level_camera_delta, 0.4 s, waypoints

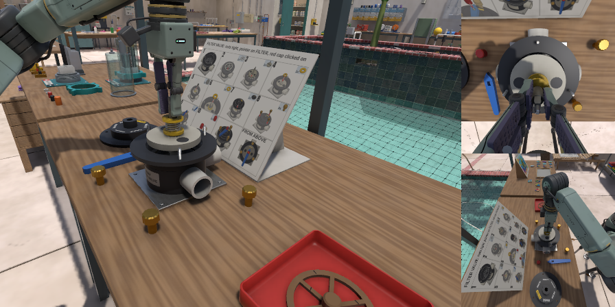R -108 159 518, -1 100 0, 61 1 -79, 14. Camera 331, 1 45 89, 100 -3 0

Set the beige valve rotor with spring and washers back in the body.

R500510500500500500494
